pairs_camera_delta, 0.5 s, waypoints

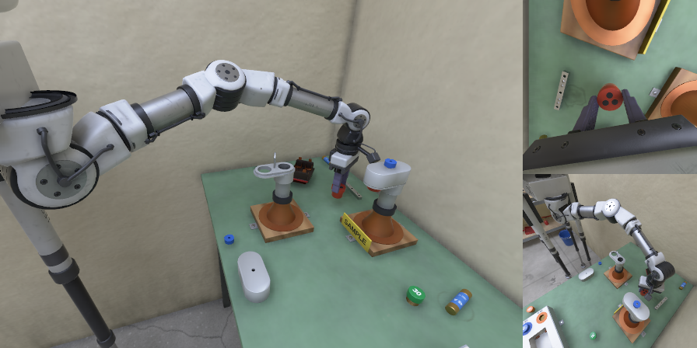R 249 36 801, -2 86 51, -63 38 -68, 42. Base. Camera 519, 2 -86 -51

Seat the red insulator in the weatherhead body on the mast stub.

position x=-108 y=-108 z=-114 rotation rx=+0.9 ry=-27.1 rz=-15.6 grip=-10 | base forward=+0 left=+0 turn_left=+0.0
